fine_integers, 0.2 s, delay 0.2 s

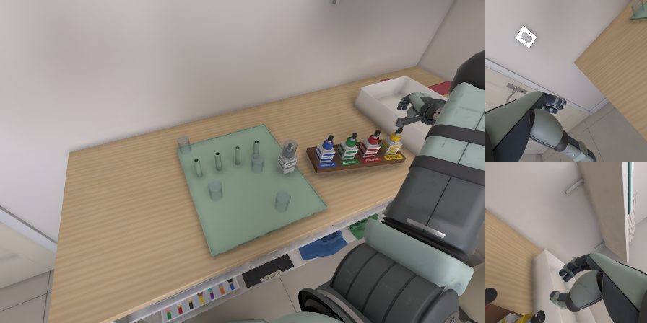R 335 -779 169, 33 -34 -88, 63 -62 47, 27, tips 12 20 104, 20 59 105, 5 59 105, -9 34 56. L 457 326 204, 0 0 -100, -100 0 0, 81, tips 13 10 103, 18 -89 104, 3 -89 105, -11 -90 102. Base. Head -33 48. Camera 119 -44 599, 56 -36 -75, -54 -84 0
33472,-77867,16912,24667,10366,2486,2676,1198,1955,10414,1989,5907,10502,547,5876,10487,-854,3406,5560,45712,32599,20367,22204,-22206,-21,8060,1262,1028,10332,1775,-8898,10428,336,-8947,10526,-1055,-9014,10208,0,0,0,-5742,8448

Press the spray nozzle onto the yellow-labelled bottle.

33448,-77918,16860,24692,10366,2494,2913,3598,3155,10214,2089,7608,10502,547,7076,10787,-854,3306,6060,45698,32537,20387,22204,-22208,-22,8060,1259,1026,10332,1776,-8897,10428,336,-8946,10526,-1057,-9014,10208,0,-6,2,-5742,8448
